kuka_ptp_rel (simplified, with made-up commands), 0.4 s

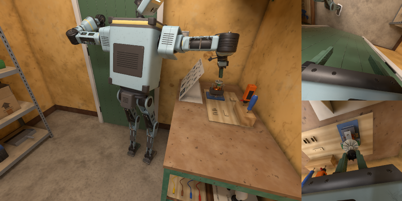R joints 75 108 -76 116 -98 75 -90, 263 -598 205, 4 -17 -98, 98 20 0, 27. L joints 106 113 -65 127 -74 113 -148, 192 515 368, 1 0 -100, -26 96 0, 110. Torso joints 500. Base. Camera -931 -560 602, 77 37 -52, 45 -90 1

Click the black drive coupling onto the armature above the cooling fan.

R: PTP_REL {A1 -0.19, A2 -0.08, A3 -0.38, A4 0.05, A5 -0.27, A6 -0.49, A7 0.22}
R: GRIP(0.0)
